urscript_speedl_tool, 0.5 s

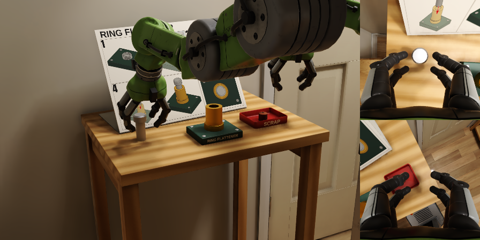R 295 332 1193, 1 92 40, 100 0 -5, 43, tips 18 -30 146, 18 30 146, -18 30 146, -18 -30 147. L -108 387 1069, -18 90 39, 91 0 42, 50, tips 18 33 147, 18 -33 147, -18 -33 147, -18 33 147. Base. Camera 448, -1 34 94, 100 3 0

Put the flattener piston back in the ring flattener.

speedl(in_tool([0.000, 0.000, 0.000, 0.00, 0.00, 0.00]), a=5) # right
rq_move(166) # right
set_thumb([0.000, 0.000, 0.000]) # right
set_index([0.000, 0.000, 0.000]) # right
set_middle([0.000, 0.000, 0.000]) # right
set_ring([0.000, 0.000, 0.000]) # right
speedl(in_tool([0.000, -0.003, -0.001, 0.00, 0.00, 0.00]), a=5) # left
rq_move(171) # left
set_thumb([0.000, -0.014, 0.000]) # left
set_index([0.000, 0.015, 0.000]) # left
set_middle([0.000, 0.014, 0.000]) # left
set_ring([0.000, -0.014, 0.000]) # left
set_base([0.000, 0.000, 0.000])
